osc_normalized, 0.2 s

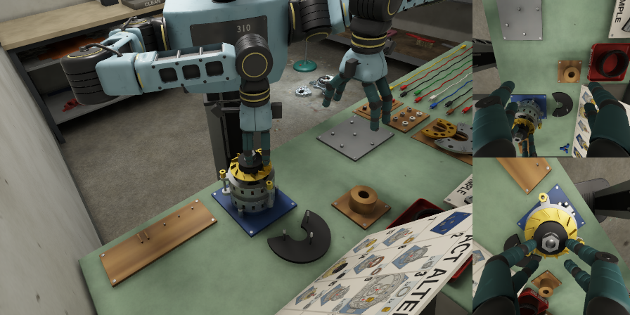R 388 21 168, 0 0 -100, -98 18 0, 42, tips 18 -29 131, 19 29 131, -19 28 131, -19 -28 131. L 379 238 240, 0 0 -100, 87 49 0, 109, tips 19 63 132, 19 -62 132, -19 -63 131, -19 62 131. Base. Camera 917 -51 611, -76 3 -65, 11 99 -9

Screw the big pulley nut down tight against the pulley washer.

[-0.046, -0.016, -0.004, -0.007, 0.003, 0.683, 0.25, 0.000, 0.000, 0.000, 0.000, 0.000, 0.000, 0.000, 0.000, 0.000, 0.000, -0.007, 0.004, 0.000, 0.000, 0.000, 0.000, 0.000, 0.000, -0.94, 0.000, 0.000, 0.000, 0.000, 0.000, 0.000, 0.000, 0.000, 0.000, 0.000, 0.000, 0.000, 0.000, 0.000, 0.000]
